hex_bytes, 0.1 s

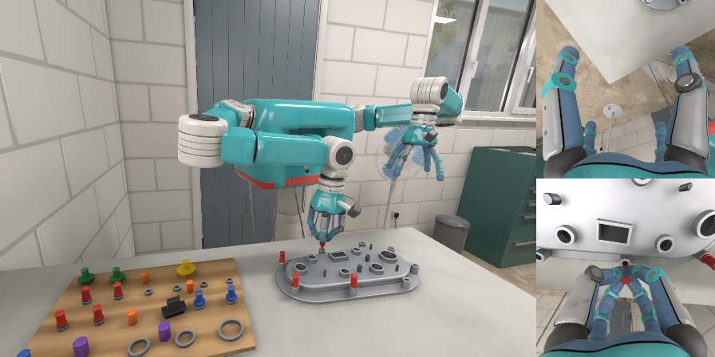R 150 309 575, -2 100 2, -94 -3 35, 5, tips 0 -8 122, 8 0 123, 0 11 122, -11 0 123. L 417 161 704, 0 100 0, -86 0 -50, 126, tips 0 73 123, 73 0 123, 0 -73 123, -73 0 123. Base. Camera 1253, 1 27 96, 100 -4 0

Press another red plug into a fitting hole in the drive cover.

7FC7FE81E800800800FFF8008008008008008008008008008008007F3800800800800800800000800800800800800800800800800800800800800800800
